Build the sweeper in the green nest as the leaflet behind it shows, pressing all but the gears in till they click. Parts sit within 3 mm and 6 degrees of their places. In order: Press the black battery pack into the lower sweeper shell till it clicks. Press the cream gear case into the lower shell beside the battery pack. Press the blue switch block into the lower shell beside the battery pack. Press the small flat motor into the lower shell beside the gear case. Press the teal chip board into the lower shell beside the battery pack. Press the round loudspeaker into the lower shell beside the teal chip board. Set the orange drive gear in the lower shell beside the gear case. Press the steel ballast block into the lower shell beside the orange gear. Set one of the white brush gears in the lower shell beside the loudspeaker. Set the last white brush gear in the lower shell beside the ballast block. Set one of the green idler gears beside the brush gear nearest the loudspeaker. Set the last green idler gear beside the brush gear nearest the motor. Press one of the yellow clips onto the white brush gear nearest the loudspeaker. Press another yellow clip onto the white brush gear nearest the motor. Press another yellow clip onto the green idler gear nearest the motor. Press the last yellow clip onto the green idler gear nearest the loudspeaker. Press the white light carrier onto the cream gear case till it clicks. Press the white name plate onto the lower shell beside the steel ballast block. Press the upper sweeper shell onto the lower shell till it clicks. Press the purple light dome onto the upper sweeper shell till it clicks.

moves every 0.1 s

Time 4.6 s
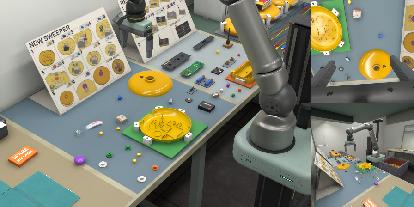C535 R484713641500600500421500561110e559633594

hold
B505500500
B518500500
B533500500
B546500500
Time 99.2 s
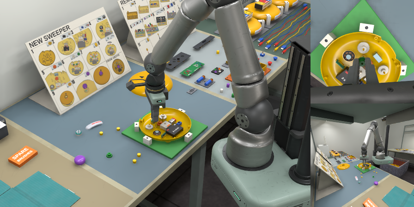C535 R502762603500600500473500596011e549630579

R502504502
hold
hold
R500503500
R499507500
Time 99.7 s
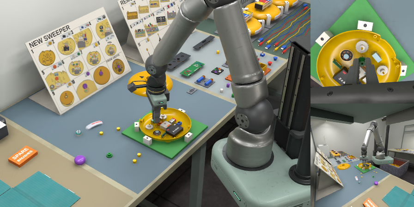C535 R503764603500600501472499596011e549630580

R499510500
R500511500
R500510500
R500508500
hold
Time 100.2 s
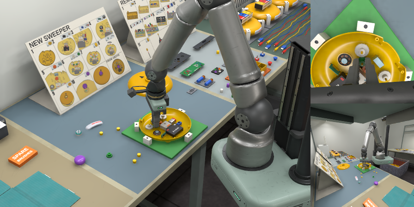C535 R503769603500600501472499596011e545632583

hold
hold
R500500500499500499510
R500500500499500499504
R500497500500500500500
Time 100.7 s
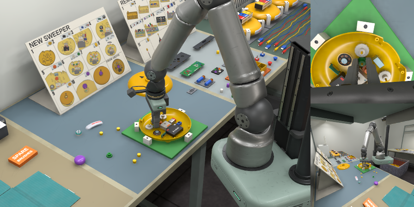C535 R503769603501600500472500596015e545633583

R500491500
R496485496500504500500
R489479490500512500500
R480482483500520500500
R472491476500527500500
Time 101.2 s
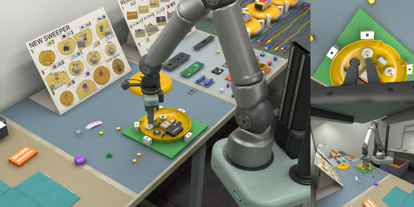C535 R496760598500600500495500600015e547629576

R467498473500531500500
R467500472500532500500
R468500471500533500500e480505488
R468500471500533500500
R467500472500532500500
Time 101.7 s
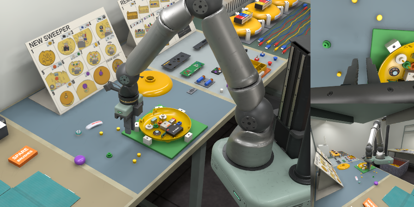C535 R479760581501600500554500584015e536632568

R467501472500532500500
R468501473500532501500
R470503474500530501500
R477506479500523500500
R486508488500514500500
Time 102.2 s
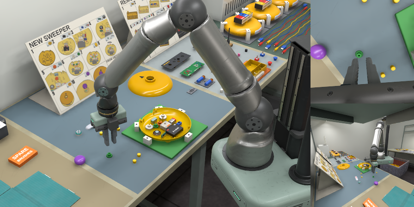C535 R464762568501600500588499547015e525637558

R494507495500507501500
hold
R500501500500500500500
hold
hold
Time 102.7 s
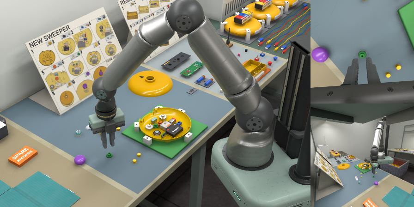C535 R463763567500600500590500544015e523638557

R500505500500499500508
R500511500
R500516499
R501518499
R500517500
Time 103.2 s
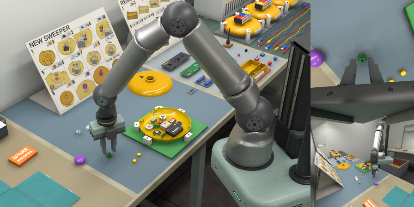C535 R463771567501600500590499544023e519641558

R500513500
R500507500
hold
R500500500
hold
R500500500500500500477
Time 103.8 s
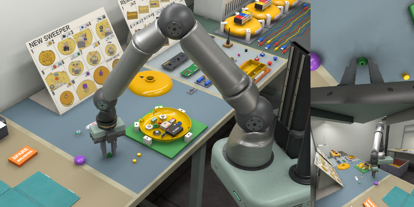C535 R463773567500600500590500544021e517643558

hold
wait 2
R500499500
R500493500
R501485501
R505474505500501500500
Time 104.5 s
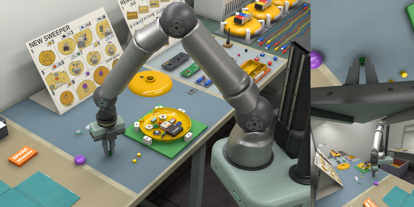C535 R463770567500600500590500544011e519641558

R512468511500504500500
R524476522500508500500
R535489532500511500500
R539497536500513500500
R540499537500513500500
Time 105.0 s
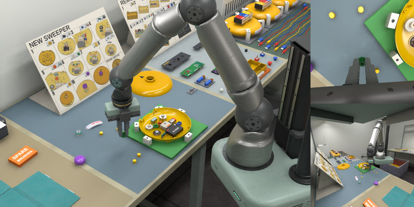C535 R477760581500600500596500529011e533632561

R540500537500513499500e520493515
R541500537500513499500e519494515
R540500537500513500500
R539501536500513500500
R537502534500512500500
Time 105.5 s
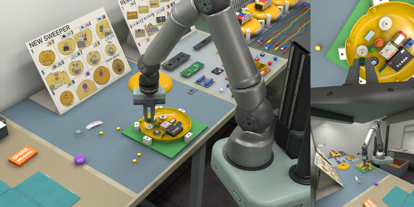C535 R499760601500600500600500505011e543629569

R533503530500510500500
R523505521501507499500
R512508512501504499500
R505506505500502500500
hold
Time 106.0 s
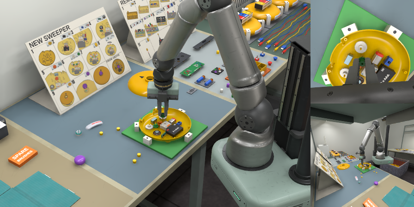C535 R509763611500600500600500493011e544630574

hold
hold
R499503499
R499507499
R499510499
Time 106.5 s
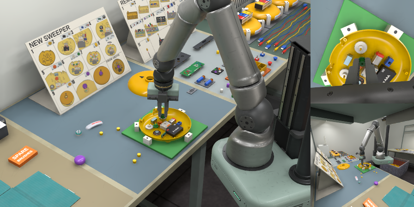C535 R509764611500600500600500493011e543630574

R500510500
R500509500
R500508500
hold
hold
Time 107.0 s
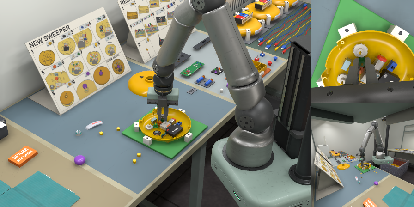C535 R509769611500600500600500493011e540632577

hold
R500500500500499500510
R500500500500499500504
hold
hold
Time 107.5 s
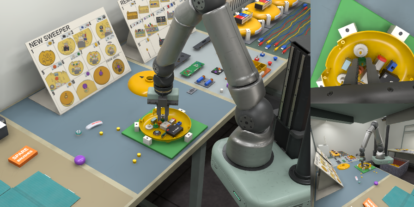C535 R509769611500600500600500494015e540632577

R500497500
R500491500
R493484499500498500500
R481479497500493500500
R467482494500488499500
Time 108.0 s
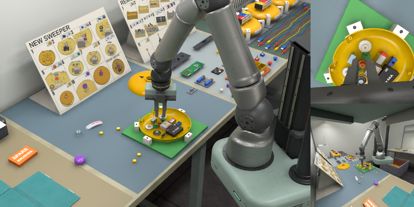C535 R505762611500600500600500498015e543630573

R455491492500484499500
R448499491500482500500
R448501491500481501500
R450501491500482501500
R453503492500483500500
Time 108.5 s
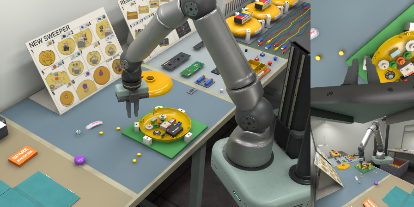C535 R482760606500600500596500528015e531636572

R464506493500487500500
R479509496500492500500
R491507499
R497504500500499501500e499502505
hold
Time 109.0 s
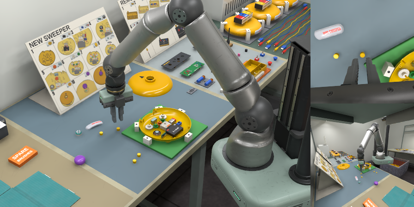C535 R468764603500600500590500544015e524641574

hold
hold
R500505500500500500507
R500511500
R500517500
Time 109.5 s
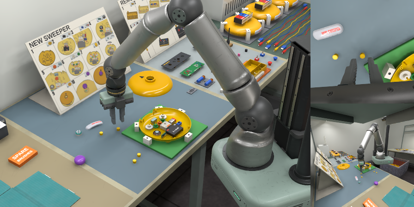C535 R468766603500600500590500544022e523642575

R501520500
R501518500
R501514500
R500508500
hold
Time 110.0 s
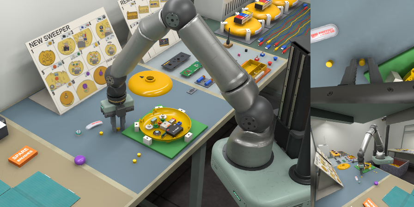C535 R468774603500600500590500544022e519646577

R500500500
hold
R500500500500500500478
hold
hold
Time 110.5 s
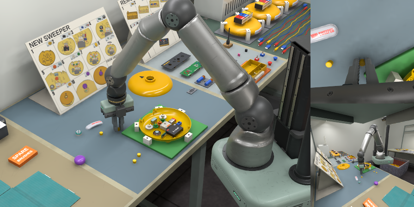C535 R468774603500600500590500544011e519646577

hold
R500499500
R500493500
R501485500
R507474500
R516467499
